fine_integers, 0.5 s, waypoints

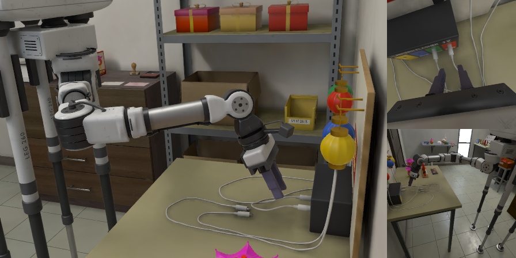R 897 -20 882, 42 10 -90, 21 -98 0, 30. Base. Camera 1208 -815 1341, -53 78 -34, 84 55 -5
89672,-2001,88172,-29978,-3215,-6781,3030,0,0,0

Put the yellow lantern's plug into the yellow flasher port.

77067,-2745,86412,-30138,-2295,-6697,3030,15,3,1
